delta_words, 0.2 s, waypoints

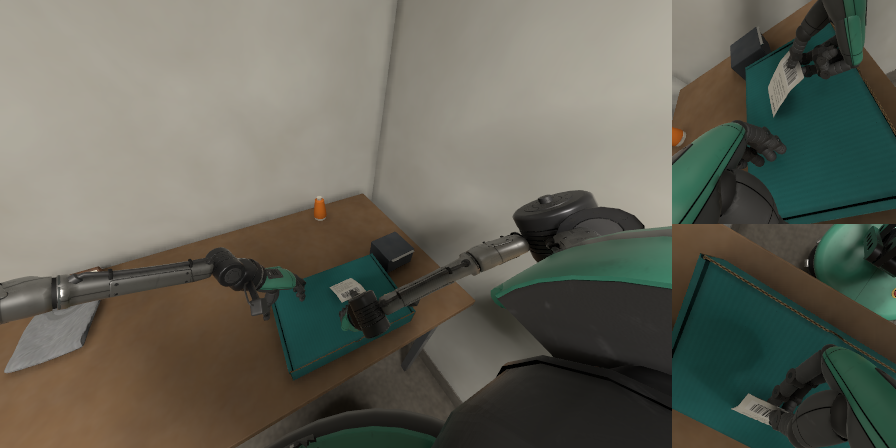R 48 558 330, -22 41 88, 16 91 -38, 0, tips 15 40 124, 24 50 125, 6 52 124, -10 43 55, -22 42 50. L -132 544 296, -7 99 -11, -77 -12 -63, 83, tips 15 2 125, 21 -96 126, 4 -96 125, -12 -96 121, -28 -97 106. Base. Head -26 41. Camera 689, 0 66 75, 100 0 0

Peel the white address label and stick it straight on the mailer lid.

R left 12 down 5 near 8 tipaway 0t502513495i498492497m500495498r500500500l501500501 L right 4 down 3 away 6 tipnear 1 cw 2 open 1t500500500i500500500m500500500r500500500l500500500 B500500500
